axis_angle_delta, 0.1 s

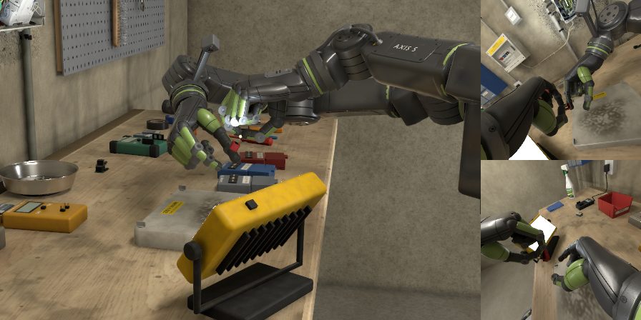R 457 -317 131, -28 78 -56, 95 29 -7, 18, tips 15 24 124, 15 70 126, 6 44 74, -10 41 66, -21 39 59. L 456 -283 170, 27 -29 -92, -74 54 -39, 0, tips 18 -37 106, 20 -51 109, 7 -45 63, -10 -43 56, -22 -42 51. Camera 1053 546 397, -57 -78 -25, -81 58 2

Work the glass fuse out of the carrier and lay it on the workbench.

right position: -0.5 -0.3 0.2; rotation: -0.15 -0.42 -0.89 9.0; gripper: 1.8; thumb: 0.0 0.0 0.0; index: 0.0 0.1 0.0; middle: 0.0 0.0 0.0; ring: 0.0 0.0 -0.1; little: 0.0 0.0 -0.1
left position: 0.0 0.2 -0.2; rotation: -0.04 0.85 0.52 3.8; gripper: 0.0; thumb: 0.1 -1.1 -0.6; index: 0.1 1.0 -0.8; middle: 0.0 0.0 0.0; ring: 0.0 0.0 0.0; little: 0.0 0.0 0.0
